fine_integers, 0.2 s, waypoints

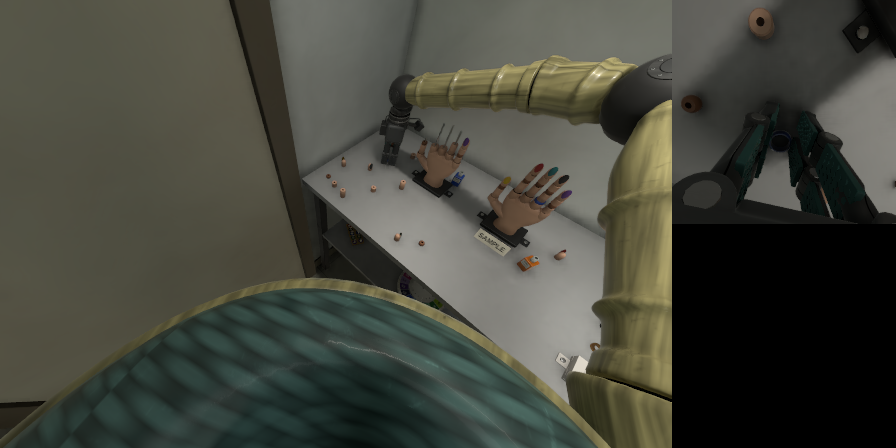R 821 134 780, -1 0 -100, -99 -15 1, 22. Camera 115 29 1367, 51 23 -83, 41 -91 0
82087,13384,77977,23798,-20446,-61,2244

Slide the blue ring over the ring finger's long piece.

82034,13327,81416,23774,-20458,-65,105
